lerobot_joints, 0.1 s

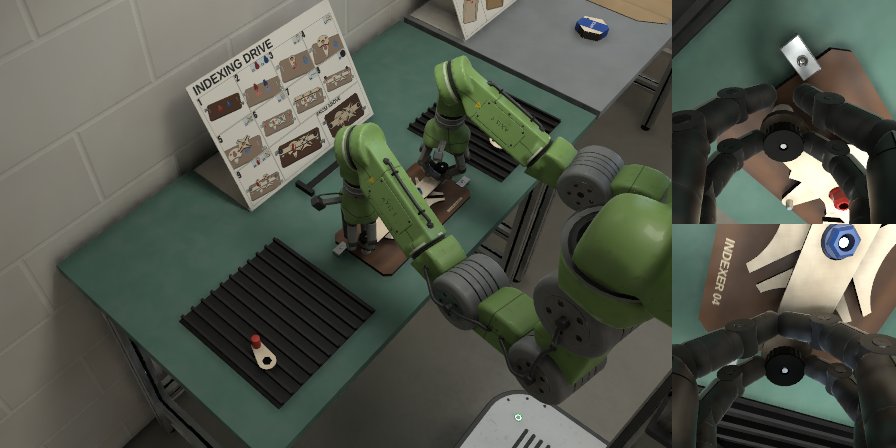R joints -5 -8 74 47 120 148 102, 523 -163 55, 1 -1 -100, 92 39 0, 0, tips 18 -8 141, 18 3 140, -18 19 147, -18 -19 147. L joints -13 3 63 47 61 -149 -146, 543 94 54, 0 0 -100, 77 -63 0, 10, tips 19 13 147, 18 -13 147, -18 -19 148, -18 19 148. Torso joints 700. Base. Camera 27 742 1114, 42 -47 -78, -75 -66 0
{"right_j1.pos": -4.7, "right_j2.pos": -7.8, "right_j3.pos": 74.2, "right_j4.pos": 46.7, "right_j5.pos": 119.7, "right_j6.pos": 147.6, "right_j7.pos": 101.8, "right_grip.pos": 0, "right_thumb_x.pos": 18.2, "right_thumb_y.pos": -7.8, "right_thumb_z.pos": 141.2, "right_index_x.pos": 18.4, "right_index_y.pos": 2.8, "right_index_z.pos": 139.6, "right_middle_x.pos": -18.4, "right_middle_y.pos": 19.5, "right_middle_z.pos": 147.3, "right_ring_x.pos": -18.4, "right_ring_y.pos": -19.3, "right_ring_z.pos": 147.0, "left_j1.pos": -12.6, "left_j2.pos": 2.9, "left_j3.pos": 63.1, "left_j4.pos": 47.4, "left_j5.pos": 61.4, "left_j6.pos": -149.2, "left_j7.pos": -145.5, "left_grip.pos": 8, "left_thumb_x.pos": 18.6, "left_thumb_y.pos": 12.9, "left_thumb_z.pos": 146.6, "left_index_x.pos": 18.4, "left_index_y.pos": -12.8, "left_index_z.pos": 146.6, "left_middle_x.pos": -18.4, "left_middle_y.pos": -19.0, "left_middle_z.pos": 148.2, "left_ring_x.pos": -18.4, "left_ring_y.pos": 19.3, "left_ring_z.pos": 148.2, "t1.pos": 700.0, "forward.pos": 0.0, "left.pos": 0.0, "turn_left.pos": 0.0}

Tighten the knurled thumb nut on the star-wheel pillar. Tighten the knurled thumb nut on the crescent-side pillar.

{"right_j1.pos": -4.7, "right_j2.pos": -7.1, "right_j3.pos": 73.1, "right_j4.pos": 47.3, "right_j5.pos": 118.9, "right_j6.pos": 148.6, "right_j7.pos": 105.5, "right_grip.pos": 0, "right_thumb_x.pos": 18.2, "right_thumb_y.pos": 2.2, "right_thumb_z.pos": 136.2, "right_index_x.pos": 18.4, "right_index_y.pos": -11.2, "right_index_z.pos": 131.6, "right_middle_x.pos": -18.4, "right_middle_y.pos": -17.5, "right_middle_z.pos": 127.3, "right_ring_x.pos": -18.4, "right_ring_y.pos": 16.7, "right_ring_z.pos": 128.0, "left_j1.pos": -12.7, "left_j2.pos": 3.6, "left_j3.pos": 62.1, "left_j4.pos": 47.9, "left_j5.pos": 62.0, "left_j6.pos": -149.9, "left_j7.pos": -149.3, "left_grip.pos": 8, "left_thumb_x.pos": 18.6, "left_thumb_y.pos": 13.0, "left_thumb_z.pos": 146.7, "left_index_x.pos": 18.4, "left_index_y.pos": -13.0, "left_index_z.pos": 146.5, "left_middle_x.pos": -18.4, "left_middle_y.pos": 22.1, "left_middle_z.pos": 125.1, "left_ring_x.pos": -18.4, "left_ring_y.pos": -21.7, "left_ring_z.pos": 125.3, "t1.pos": 700.1, "forward.pos": 0.1, "left.pos": 0.0, "turn_left.pos": 0.0}
